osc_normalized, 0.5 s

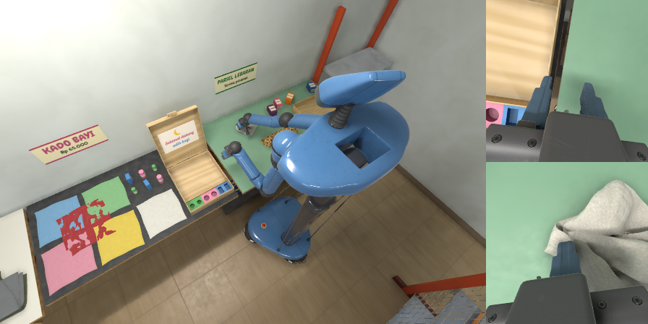R 720 18 869, 43 0 -90, -1 -100 0, 0. L 451 301 1023, 42 0 -91, 0 -100 0, 40. Base. Camera -315 749 2323, 43 -33 -84, -54 -84 5

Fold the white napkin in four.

[-0.178, 0.083, 0.015, 0.001, 0.117, 0.008, 1.00, 0.000, 0.000, 0.000, 0.000, 0.000, 0.000, 0.14, 0.000, 0.000, 0.000]
